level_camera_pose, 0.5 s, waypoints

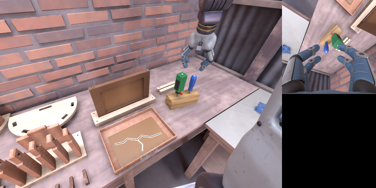R 238 274 516, 9 98 20, -91 -1 42, 48, tips 18 -32 147, 18 32 147, -18 32 146, -18 -32 146. Base. Head -12 41. Camera 581, 0 66 75, 100 0 0
R560568379509598520409499542048t500500500i500500500m500500500r500500500 B500500500 E500500

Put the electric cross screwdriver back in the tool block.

R562565375509598520409500542048r500500501 E501500
